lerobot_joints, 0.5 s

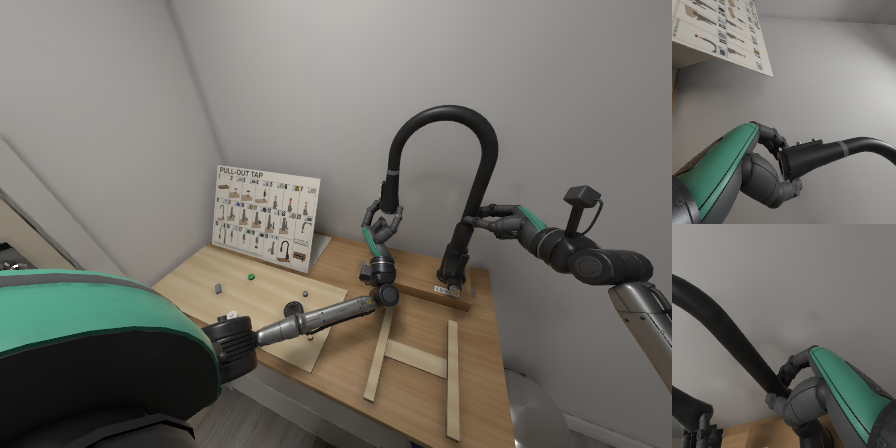R joints 43 19 -32 92 47 -41 64, 630 20 1030, 16 91 -39, 99 -16 4, 19, tips 26 30 123, 23 64 125, 9 63 124, -10 43 56, -22 42 51. L joints 28 25 -45 85 -89 -70 -137, 602 206 1026, 76 -22 61, -29 -96 1, 39, tips 20 -20 124, 23 -76 126, 5 -71 125, -10 -43 56, -22 -42 51. Torso joints 270. Base. Head 32 31. Camera 119 48 1339, 67 46 -59, 53 -84 -5
{"right_j1.pos": 42.8, "right_j2.pos": 19.3, "right_j3.pos": -32.0, "right_j4.pos": 91.8, "right_j5.pos": 47.0, "right_j6.pos": -40.9, "right_j7.pos": 63.7, "right_grip.pos": 19, "right_thumb_x.pos": 26.1, "right_thumb_y.pos": 29.9, "right_thumb_z.pos": 123.1, "right_index_x.pos": 23.3, "right_index_y.pos": 64.2, "right_index_z.pos": 125.2, "right_middle_x.pos": 9.5, "right_middle_y.pos": 62.8, "right_middle_z.pos": 124.2, "right_ring_x.pos": -9.9, "right_ring_y.pos": 43.1, "right_ring_z.pos": 56.2, "right_little_x.pos": -21.8, "right_little_y.pos": 41.8, "right_little_z.pos": 50.6, "left_j1.pos": 28.2, "left_j2.pos": 25.2, "left_j3.pos": -44.5, "left_j4.pos": 84.8, "left_j5.pos": -89.4, "left_j6.pos": -69.7, "left_j7.pos": -137.0, "left_grip.pos": 41, "left_thumb_x.pos": 20.0, "left_thumb_y.pos": -19.7, "left_thumb_z.pos": 124.0, "left_index_x.pos": 23.1, "left_index_y.pos": -76.4, "left_index_z.pos": 126.1, "left_middle_x.pos": 4.6, "left_middle_y.pos": -71.1, "left_middle_z.pos": 124.8, "left_ring_x.pos": -9.9, "left_ring_y.pos": -42.7, "left_ring_z.pos": 55.9, "left_little_x.pos": -21.9, "left_little_y.pos": -42.1, "left_little_z.pos": 50.9, "t1.pos": 269.6, "forward.pos": 0.0, "left.pos": 0.0, "turn_left.pos": 0.0, "pan.pos": 32.4, "tilt.pos": 31.4}

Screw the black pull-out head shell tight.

{"right_j1.pos": 43.1, "right_j2.pos": 19.0, "right_j3.pos": -32.1, "right_j4.pos": 91.0, "right_j5.pos": 46.5, "right_j6.pos": -41.2, "right_j7.pos": 64.0, "right_grip.pos": 4, "right_thumb_x.pos": 26.5, "right_thumb_y.pos": 71.3, "right_thumb_z.pos": 100.8, "right_index_x.pos": 20.6, "right_index_y.pos": 43.6, "right_index_z.pos": 117.2, "right_middle_x.pos": 4.9, "right_middle_y.pos": 42.2, "right_middle_z.pos": 112.5, "right_ring_x.pos": -10.0, "right_ring_y.pos": 42.9, "right_ring_z.pos": 56.0, "right_little_x.pos": -21.4, "right_little_y.pos": 41.9, "right_little_z.pos": 50.5, "left_j1.pos": 28.5, "left_j2.pos": 23.9, "left_j3.pos": -45.6, "left_j4.pos": 80.4, "left_j5.pos": -91.4, "left_j6.pos": -71.0, "left_j7.pos": -133.6, "left_grip.pos": 59, "left_thumb_x.pos": 18.4, "left_thumb_y.pos": -9.4, "left_thumb_z.pos": 124.1, "left_index_x.pos": 23.2, "left_index_y.pos": -86.5, "left_index_z.pos": 125.7, "left_middle_x.pos": 5.1, "left_middle_y.pos": -83.2, "left_middle_z.pos": 125.1, "left_ring_x.pos": -9.9, "left_ring_y.pos": -41.7, "left_ring_z.pos": 58.9, "left_little_x.pos": -21.4, "left_little_y.pos": -40.6, "left_little_z.pos": 52.9, "t1.pos": 269.5, "forward.pos": -0.1, "left.pos": 0.0, "turn_left.pos": 0.0, "pan.pos": 32.4, "tilt.pos": 31.3}
